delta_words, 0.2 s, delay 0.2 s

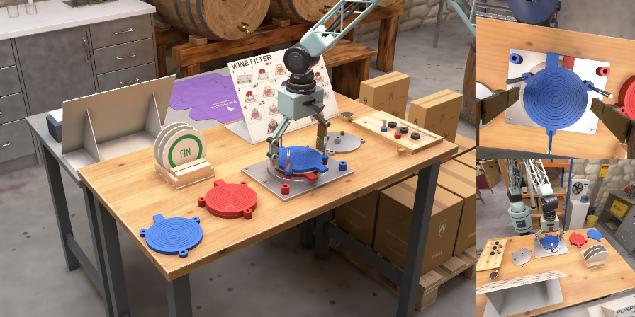R 173 865 1556, 0 100 0, -83 0 -56, 176. Camera 899, -1 48 88, 100 2 0

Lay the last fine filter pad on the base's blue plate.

R up 18 tipaway 0 open 1
